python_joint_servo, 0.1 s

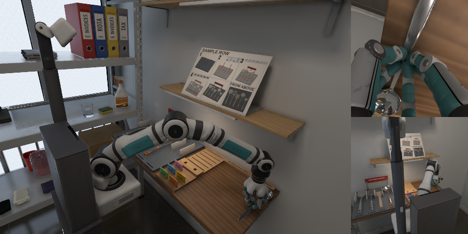R joints 44 49 66 1 63 -100, 557 -469 12, 3 0 -100, 57 82 2, 8, tips 0 -20 145, 6 -3 148, 5 9 148, -5 3 146, -20 -7 146. Torso joints 609. Base. Camera -200 -707 748, 62 67 -41, 75 -66 6
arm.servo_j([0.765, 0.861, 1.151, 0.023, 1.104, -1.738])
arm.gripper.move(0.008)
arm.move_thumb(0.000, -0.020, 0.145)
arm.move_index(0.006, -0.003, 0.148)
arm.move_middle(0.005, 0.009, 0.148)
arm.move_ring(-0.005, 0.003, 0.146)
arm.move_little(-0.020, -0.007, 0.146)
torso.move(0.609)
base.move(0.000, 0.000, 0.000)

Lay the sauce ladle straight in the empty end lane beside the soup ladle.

arm.servo_j([0.765, 0.862, 1.152, 0.025, 1.102, -1.739])
arm.gripper.move(0.000)
arm.move_thumb(0.000, -0.014, 0.143)
arm.move_index(-0.007, 0.002, 0.141)
arm.move_middle(-0.002, -0.002, 0.140)
arm.move_ring(0.003, -0.004, 0.140)
arm.move_little(-0.010, -0.003, 0.141)
